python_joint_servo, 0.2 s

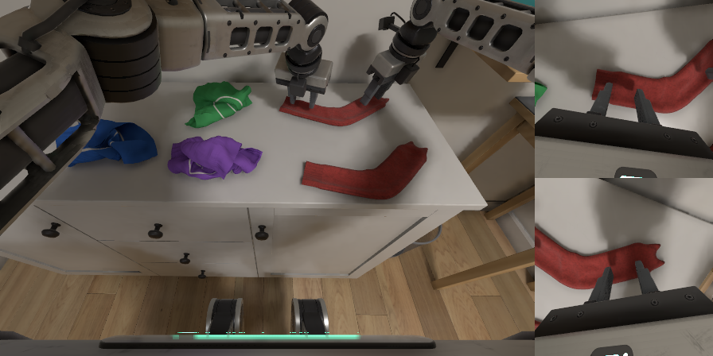R joints 87 35 -89 55 91 -76 -12, 619 -273 834, 17 11 -98, 52 -85 0, 40. L joints 94 -10 -110 44 96 -60 34, 601 -90 835, 34 -15 -93, -38 -92 0, 40. Torso joints 313. Base. Head 0 54. Camera 113 0 1176, 58 0 -81, 0 -100 0
right.servo_j([1.510, 0.607, -1.553, 0.957, 1.582, -1.327, -0.207])
right.gripper.move(0.040)
left.servo_j([1.640, -0.178, -1.922, 0.769, 1.674, -1.043, 0.589])
left.gripper.move(0.040)
torso.move(0.313)
base.move(0.000, 0.000, 0.000)
head.move(0.000, 0.948)

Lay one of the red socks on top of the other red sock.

right.servo_j([1.494, 0.606, -1.552, 0.955, 1.576, -1.312, -0.208])
left.servo_j([1.623, -0.181, -1.926, 0.764, 1.664, -1.031, 0.591])
